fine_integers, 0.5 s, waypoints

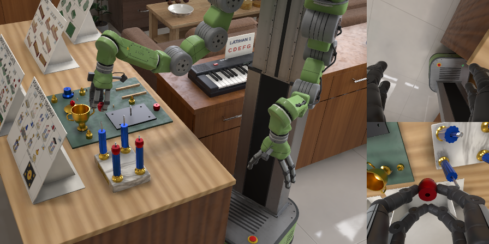R 585 -393 998, 20 -12 -97, 51 86 -1, 23, tips 18 -20 146, 18 20 146, -18 5 145, -18 -5 146. L 384 252 908, 0 0 -100, 0 -100 0, 126, tips 18 74 147, 18 -74 147, -18 -74 147, -18 74 147. Base. Camera 1532 731 1956, -65 -49 -58, -63 78 4
58524,-39313,99837,7739,28128,-976,2332,1807,-1960,14634,1842,1972,14601,-1842,548,14540,-1842,-508,14573,38358,25164,90794,-31406,0,31,12610,1842,7400,14657,1842,-7409,14653,-1842,-7409,14653,-1842,7408,14653,0,0,0

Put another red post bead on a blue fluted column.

63164,-34647,100046,5125,28308,-859,838,1807,-596,14147,1842,29,13821,-1842,-1177,13604,-1842,1303,13626,38362,25185,90786,-31422,0,27,12610,1842,7402,14656,1842,-7410,14652,-1842,-7410,14652,-1842,7410,14652,5,0,1
